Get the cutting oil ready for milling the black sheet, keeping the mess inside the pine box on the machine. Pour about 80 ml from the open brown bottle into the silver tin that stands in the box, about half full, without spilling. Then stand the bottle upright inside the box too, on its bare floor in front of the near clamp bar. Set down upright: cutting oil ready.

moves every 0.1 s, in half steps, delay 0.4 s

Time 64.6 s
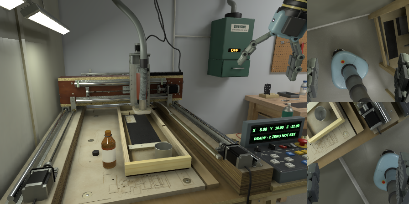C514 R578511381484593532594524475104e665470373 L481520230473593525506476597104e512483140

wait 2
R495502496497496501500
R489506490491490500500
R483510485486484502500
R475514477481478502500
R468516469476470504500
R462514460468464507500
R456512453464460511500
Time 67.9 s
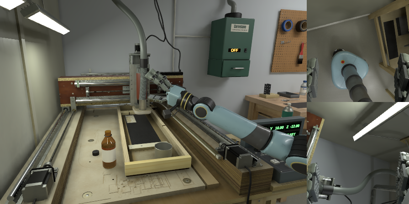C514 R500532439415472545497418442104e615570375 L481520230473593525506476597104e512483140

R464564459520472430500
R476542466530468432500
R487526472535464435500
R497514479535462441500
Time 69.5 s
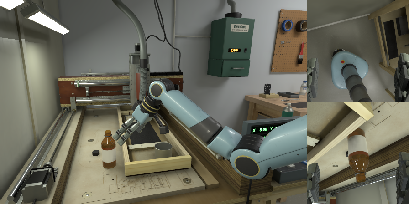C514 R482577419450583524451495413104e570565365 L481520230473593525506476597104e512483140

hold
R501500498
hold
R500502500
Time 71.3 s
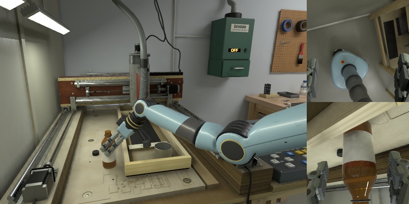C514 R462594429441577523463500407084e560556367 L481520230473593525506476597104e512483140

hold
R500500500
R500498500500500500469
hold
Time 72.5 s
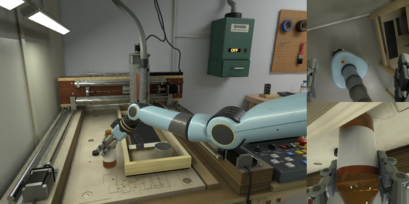C514 R457597431439576524464500407053e554547368 L481520230473593525506476597104e512483140

hold
R502498501
hold
hold
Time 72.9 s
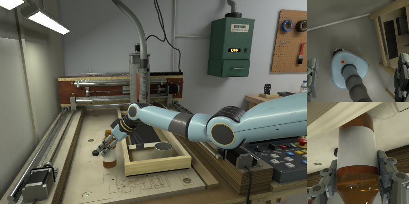C514 R457597431439576524463500407053e554546368 L481520230473593525506476597104e512483140

hold
hold
hold
hold
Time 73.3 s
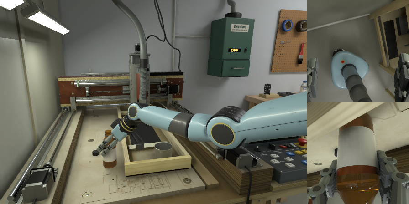C514 R457597432439576524464500407052e554547368 L481520230473593525506476597104e512483140

hold
R500494500 L500496500
R500484500e501490498 L500486500e506478501
R500468500e501472498 L501470498e504466500
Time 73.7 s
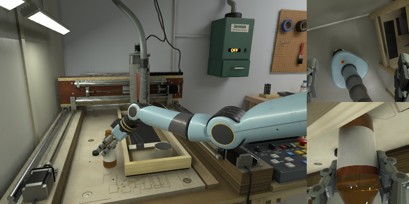C514 R457597432439576524464500407052e554547368 L481520230473593525506476597104e512483140

R501452498e501458498 L503454499e515440501
R501440498e503454499 L503446499e530412503
R503446499e501454498 L502450501e521426503
R502456501e501454498 L502456501e504452500
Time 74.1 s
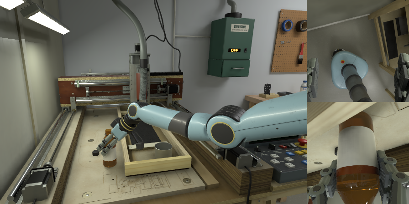C514 R457596432439576524463500407052e554546368 L481518230473593525506476597104e513480140

R500460500e501456498 L500460500e500458500
R498458499e500456500 L500460500e503454499
R503458499e500456500 L503460499e502456501
R503462499e500456500 L502462501e496462498
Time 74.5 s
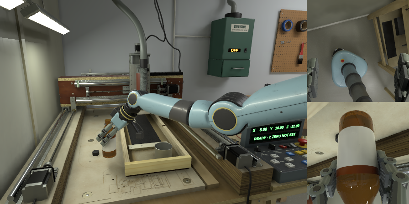C514 R457586432439576524463500407052e554537368 L481509230473593525506476597104e517466140

R500470500e498454499 L500470500e478490496
Re498468499 Le479504497
hold
R503502499
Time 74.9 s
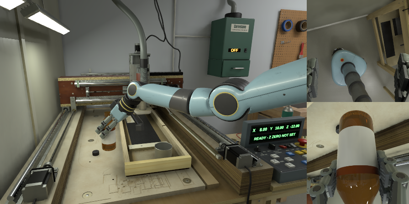C514 R457577432439576524464500407052e554528368 L481500230473593525506476597104e518457140

hold
hold
R505496503503498499500
R513498506506494496500
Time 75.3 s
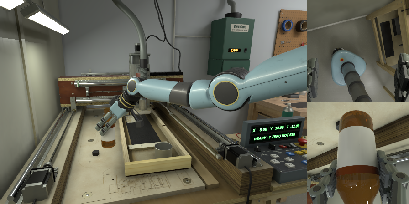C514 R457575431439576524464500407052e553521368 L481498230473593525506476597104e515456140

R525498512512488493500
R536498517518484491500
R545498521523478489500
R549498523524476487500
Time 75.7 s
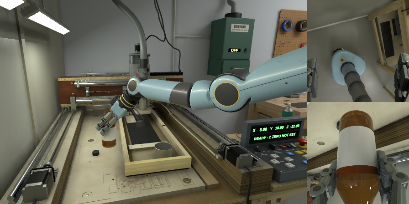C514 R458575432440576524464501407052e554522368 L481498230473593525506476597104e515456140

R552498525527474486500
R552498525527474486500
R554500526527474486500
R552498525525474485500
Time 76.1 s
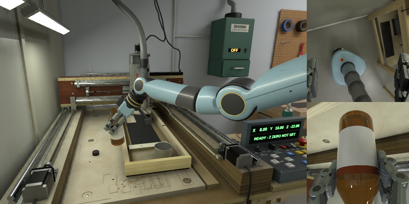C514 R464575435442577526475513404052e558528369 L481498230473593525506476597104e515456140

R552498525526474483500
R552496527527474484500
R553498528527474484500
R552500525527474486500
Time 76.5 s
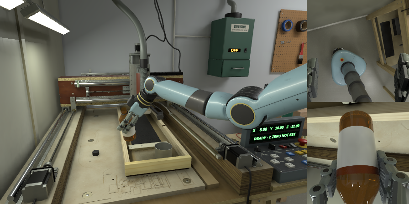C514 R476575441444577530497535406052e566534371 L481498230473593525506476597104e515456140

R551500524527474486500
R551504524525474485500
R546506524525474485500
R543510522527474484500
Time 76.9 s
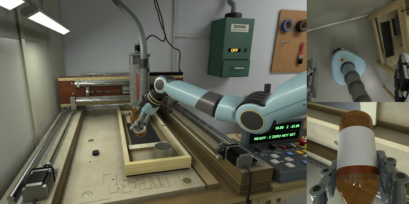C514 R486575447447577535519551416052e574538373 L481498230473593525506476597104e515456140

R538516518527474484500
R536520517527474484500
R532522517527474486500
R533524518527476486500
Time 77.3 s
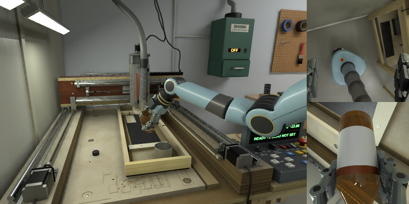C514 R496576452448576539539561431052e582541375 L481498230473593525506476597104e515456140

R533522518527476486500
R533522515525474485500
R531518515524476487500
R527518513521480488500
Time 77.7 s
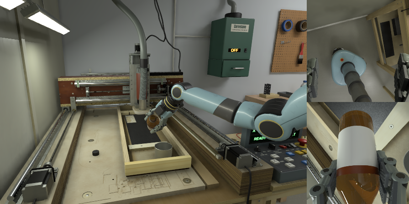C514 R503580455449574543557567453052e589543375 L481498230473593525506476597104e515456140

R518512509515486492500
R511506505509492495500
R505500503505496498500
hold
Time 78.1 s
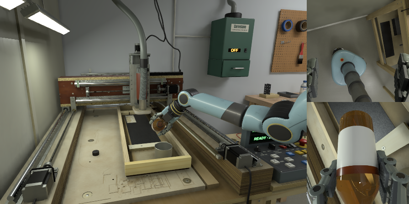C514 R509585458448572547569567473052e595545375 L481498230473593525506476597104e515456140

hold
hold
R500500500504500500500
R502502501510498498500
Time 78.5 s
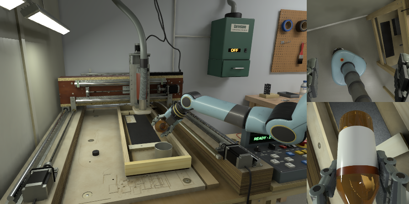C514 R512587460447570548573566484052e597546375 L481498230473593525506476597104e515456140

R502504501516498499500
R503504504521498499500
R501502503522498500500
R502500501522498500500
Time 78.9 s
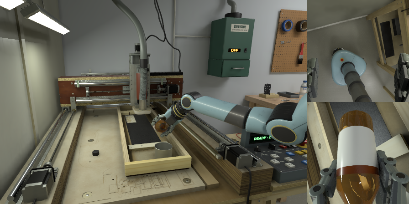C514 R512587460448569550573566485052e597546375 L481498230473593525506476597104e515456140

R500500500520500500500
R500498500517500501500
R500494500514500502500
R502494501512500503500
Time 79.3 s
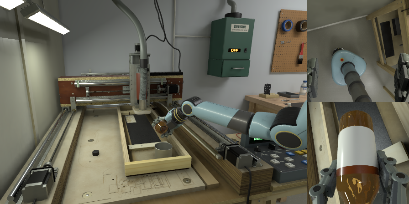C514 R512588461447562558574567496052e599549373 L481498230473593525506476597104e515456140

R502494501510500502500
R500496500510500502500
R500494500509500500500
R501496498509500500500
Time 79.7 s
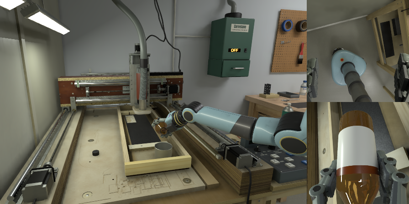C514 R512587461446555564573568504052e600551370 L481498230473593525506476597104e515456140

R501494498506500501500
R501496498505500503500
R500494500504500502500
R500496500504500500500
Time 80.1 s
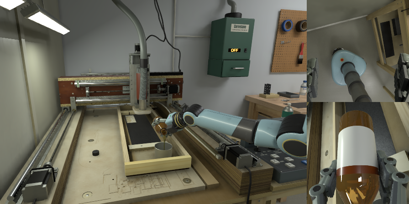C514 R512587461446550568573568508052e601552368 L481498230473593525506476597104e515456140

R500496500504500500500
R501496498504500500500
R503496499504500500500
R503494499
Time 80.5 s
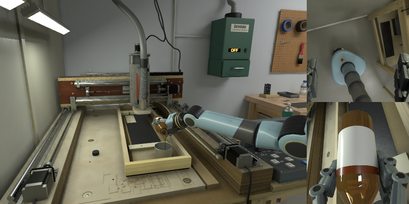C514 R512586461445547569572568510052e602553368 L481498230473593525506476597104e515456140

R500496500504500502500
R500496500504502502500
R500498500
R500496500502500501500
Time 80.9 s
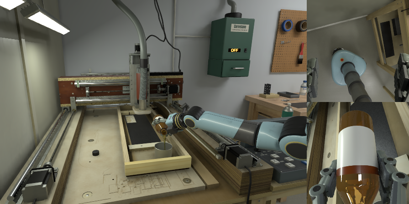C514 R512586461445545570572568513052e602554367 L481498230473593525506476597104e515456140

hold
R503498499
hold
hold
